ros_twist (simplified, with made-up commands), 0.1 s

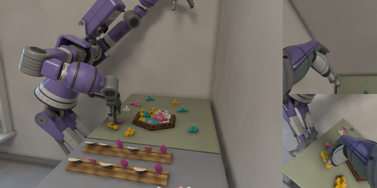R 291 -328 846, 0 0 -100, -4 100 0, 7, tips 15 36 125, 24 58 126, 6 59 125, -10 40 60. L 634 136 1400, 22 -21 -95, -96 -22 -18, 96, tips 15 12 123, 21 -106 124, 4 -106 125, -13 -107 122. Base. Camera 507 -1271 1251, -8 96 -27, 100 9 1

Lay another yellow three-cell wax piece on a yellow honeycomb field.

right_twist: {linear: {x: 0.138, y: 0.074, z: 0.055}, angular: {x: 0.00, y: -0.05, z: -0.04}}
right_gripper: {position: 0.000}
right_thumb: {thumb_x: 0.000, thumb_y: 0.000, thumb_z: 0.000}
right_index: {index_x: 0.000, index_y: 0.000, index_z: 0.000}
right_middle: {middle_x: 0.000, middle_y: 0.000, middle_z: 0.000}
right_ring: {ring_x: 0.000, ring_y: 0.000, ring_z: 0.000}
left_twist: {linear: {x: 0.000, y: 0.000, z: 0.000}, angular: {x: 0.00, y: 0.00, z: 0.00}}
left_gripper: {position: 0.096}
left_thumb: {thumb_x: 0.000, thumb_y: 0.000, thumb_z: 0.000}
left_index: {index_x: 0.000, index_y: 0.000, index_z: 0.000}
left_middle: {middle_x: 0.000, middle_y: 0.000, middle_z: 0.000}
left_ring: {ring_x: 0.000, ring_y: 0.000, ring_z: 0.000}
cmd_vel: {linear: {x: 0.000, y: 0.000}, angular: {z: 0.00}}
